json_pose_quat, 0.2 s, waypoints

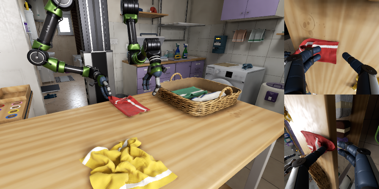R 306 -66 906, 69 14 -71, -72 1 -69, 30, tips 0 -24 145, 12 23 146, -12 23 146. L 574 77 997, -14 -14 -98, 99 0 -14, 55, tips 0 37 145, 12 -35 147, -12 -36 147. Base. Camera 1190 -361 1263, -79 49 -36, 53 85 0
{"right": {"position": [0.306, -0.066, 0.906], "rotation": [0.309, -0.671, 0.638, -0.217], "gripper": 0.030, "thumb": [0.000, -0.024, 0.145], "index": [0.012, 0.023, 0.146], "middle": [-0.012, 0.023, 0.146]}, "left": {"position": [0.574, 0.077, 0.997], "rotation": [0.002, 0.702, 0.706, -0.098], "gripper": 0.055, "thumb": [0.000, 0.037, 0.145], "index": [0.012, -0.035, 0.147], "middle": [-0.012, -0.036, 0.147]}, "base": [0.000, 0.000, 0.000]}

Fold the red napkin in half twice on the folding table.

{"right": {"position": [0.303, -0.066, 0.906], "thumb": [0.000, -0.025, 0.145], "index": [0.012, 0.024, 0.147], "middle": [-0.012, 0.024, 0.146]}, "left": {"position": [0.573, 0.077, 0.997], "index": [0.012, -0.036, 0.147]}}
